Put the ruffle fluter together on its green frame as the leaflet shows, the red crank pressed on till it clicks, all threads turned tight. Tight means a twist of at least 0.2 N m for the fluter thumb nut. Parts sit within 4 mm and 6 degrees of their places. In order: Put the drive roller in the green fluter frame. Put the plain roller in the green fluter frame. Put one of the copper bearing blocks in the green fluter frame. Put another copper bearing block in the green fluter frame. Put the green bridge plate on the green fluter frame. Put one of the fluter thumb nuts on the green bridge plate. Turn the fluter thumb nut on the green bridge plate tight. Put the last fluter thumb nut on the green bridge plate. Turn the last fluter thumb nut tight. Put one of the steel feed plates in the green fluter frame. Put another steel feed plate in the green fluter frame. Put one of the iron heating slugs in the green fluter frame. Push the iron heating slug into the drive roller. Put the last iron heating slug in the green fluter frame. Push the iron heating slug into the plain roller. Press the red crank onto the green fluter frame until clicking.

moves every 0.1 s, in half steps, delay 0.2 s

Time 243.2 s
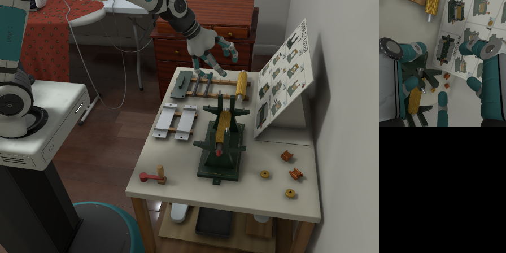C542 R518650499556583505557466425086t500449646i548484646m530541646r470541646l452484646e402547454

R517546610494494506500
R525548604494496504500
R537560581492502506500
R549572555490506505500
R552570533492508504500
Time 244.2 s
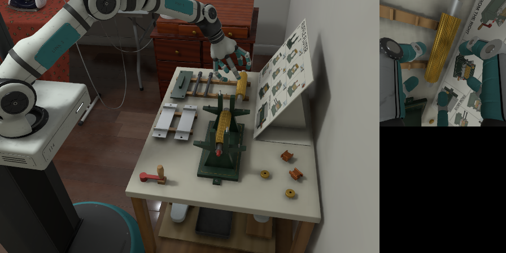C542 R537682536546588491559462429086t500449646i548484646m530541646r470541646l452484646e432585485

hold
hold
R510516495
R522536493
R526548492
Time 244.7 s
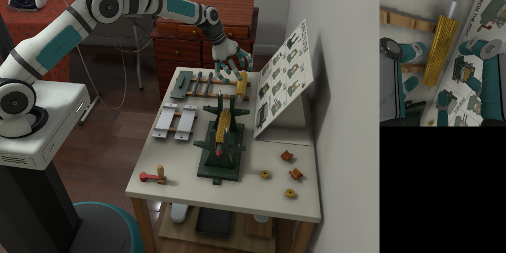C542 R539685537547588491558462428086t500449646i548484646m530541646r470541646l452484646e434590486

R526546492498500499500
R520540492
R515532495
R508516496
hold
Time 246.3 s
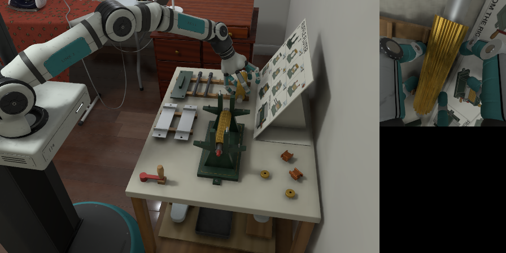C542 R546698535547588490558461429086t500449646i548484646m529541646r470541646l452484646e440603487

Rt500507500i494502500m496495500r504495500l506502500
Rt500510500i491503500m495492500r506492500l509503500
Rt500499500i489503500m493491500r506491500l503501500
Ri489504500m493491500r506491500l497500500
Rt500505499i498500499m499498499r501498499l504502499
Rt500514497i491503496m495493496r505493496l515506496
Rt500520495i485505493m491487493r509487493l524509493
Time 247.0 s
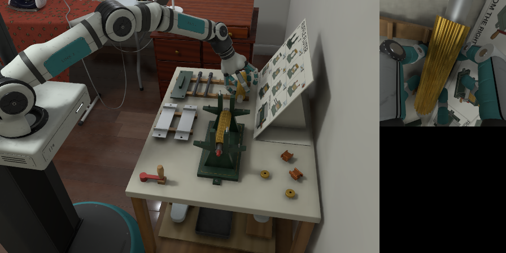C542 R546698535547588490558461429068t500452647i537488647m522531646r477532646l456485647e440603487

Rt500517495i481504493m491487494r510484493l523508493
Rt500517495i481501493m492490496r507483494l521509492
Rt500517495i484496495m496494498r502484496l520511492
R496490499t500518494i485494496m497496499r499486497l520512492
Ri486492496r498486497l520513491
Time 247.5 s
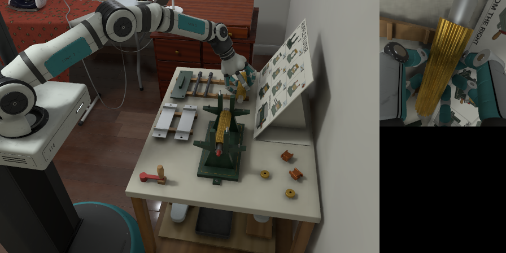C542 R547699535547588490558461429044t500461646i529497643m513517640r488526642l464485645e440603487

hold
Ri485490495r497485495l520514490
hold
Ri485489495r496484495l520516490
Ri485488495m501500500
Ri485487496r495484496l519516491
R496478494
R496452488i485486496m499500500l519517491
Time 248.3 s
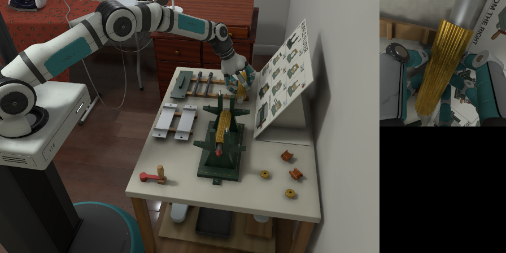C542 R547698535547588490558461429040t500462646i528498643m511514639r489526643l465486646e440603487

R495428471500496500500i485486495r494484496l519518490
R493410449501492498500
R495404430503492497500
R497404425504492495500t501518494r493482495l519519490
R494412420502492494500
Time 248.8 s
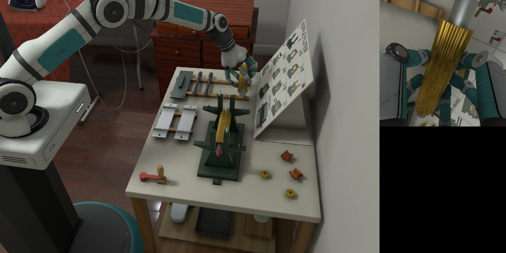C542 R546683527549587493560461431040t500462646i528497644m510514639r488526644l464487646e437590482

R487416415500494494500
R481424409500496494500
R474430404499496496500
R471436401499500496500t501518493r492482495l519520489
R471438401499502496500
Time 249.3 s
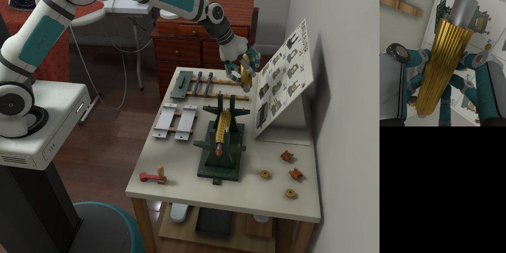C542 R544661503554584498562458434040t500462646i528497644m510514639r488526644l464487646e427567466

R467450400499504497500
R460470397498506499500
R453490399497506501500
R448504406496508505500
R451512417497508508500
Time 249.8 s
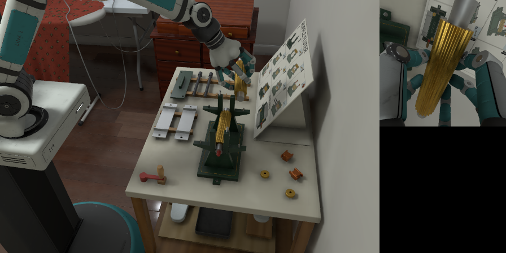C542 R534650476557582496559456433040t500462646i528498644m510514639r488526644l464487646e413552452

R455512429497508508500
R462508444498508506500
R471504456499506504500
R480500472499504504500
R489496488
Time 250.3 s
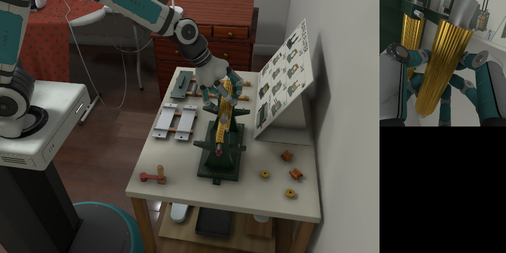C542 R523655456552585491557457429040t500462646i528498644m510514639r488526644l464487646e405548445

hold
hold
R496494499
hold
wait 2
R496494499
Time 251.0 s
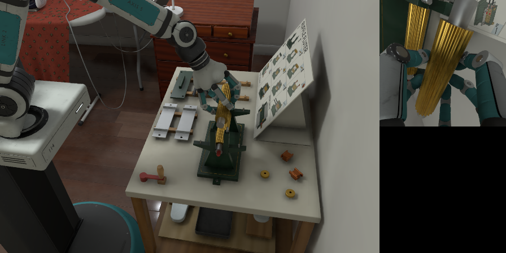C542 R521655453551585490556458429040t500462646i528498644m510514639r488526644l464487646e404547444

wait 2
R494506500506500502500
R492520504512498502500
R493522502511498504500
R496514499507500505500
R497504497503500503500
R496498494500498506500
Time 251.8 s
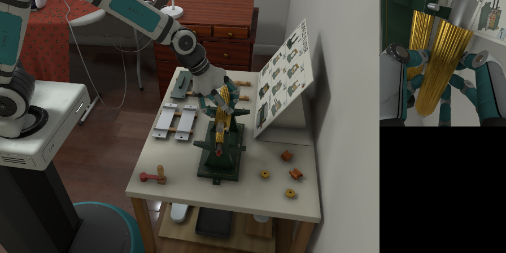C542 R521660454549587496558464427040t500462646i528498644m510514639r488526644l464487646e406548444

R496496492501498515500
R498498493501498522500
R499504497493500519500
R498508499487500512500
R496504499490500505500t501518492m501501501
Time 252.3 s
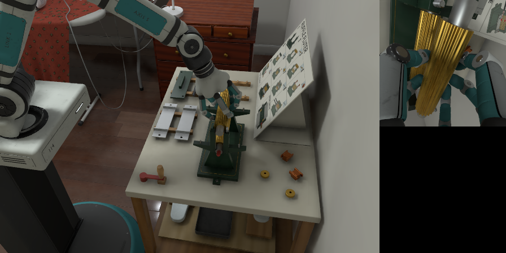C542 R521662453538592497562472427040t500462646i528497644m510514639r488526644l464487646e411550444

Rt501518492m500499500
hold
hold
R497510497502500511500t501518493m501501500r492481495
R499526497503500522500
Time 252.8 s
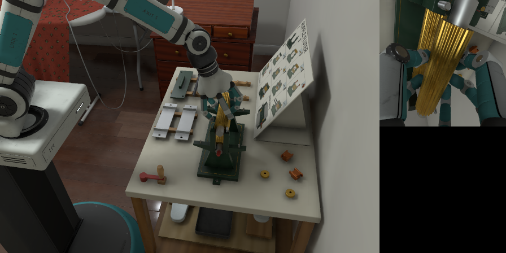C542 R521664454535593492563470429040t500462646i529498644m510514639r488526644l464487646e413551445

R501532498503500520500t501518493m499499499
R498526499502500511500
R496510499502500505500
R496500499t501518493m501501501
hold
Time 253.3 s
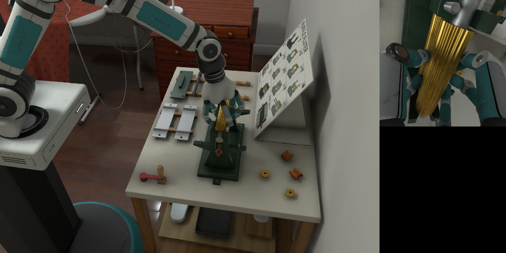C542 R520672454523597494567480428040t500462646i529498644m510514639r488526644l464487646e420556445

hold
R499502497t501514495i489492496m499499499r497487496l517511492
R499506497t500505498i496498499m499499499r499496499l505505498
R499506496t500499500i500499500m500500499r499500500l499500500
R501502496503502499500i501499500m501501500r499500500
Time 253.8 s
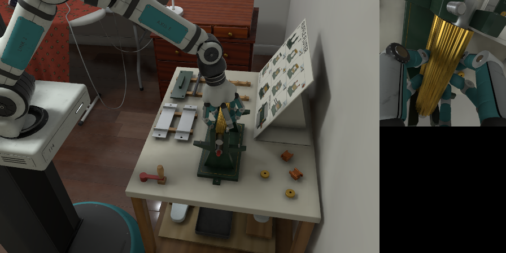C542 R520674454522597494567481428041t500461646i529498644m511514639r489527644l464487646e422557445

R501504496m501502501r498501500l499501500
Rt500501500i501499500m501502501l499501500
Rt500498500i503499501m502503501r497503501l497501500
R499496497t500494499i509495501m507510503r492507501l493499500
Rt500488499i514491502m514518505r487511502l489498500
